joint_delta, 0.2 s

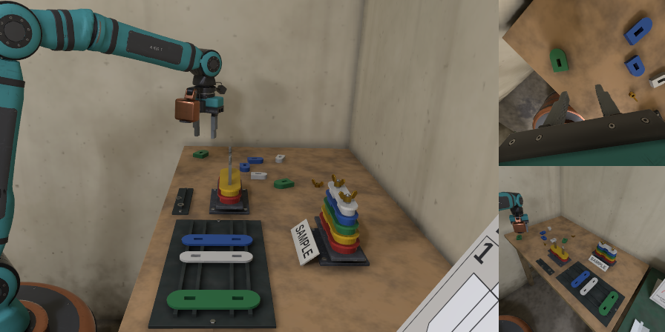R joints -52 9 96 -1 75 155, 476 535 100, 1 -1 -100, 98 -22 1, 50. Camera 830 -779 465, -15 93 -33, 99 17 3

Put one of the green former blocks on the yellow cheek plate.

R461532496507471575500
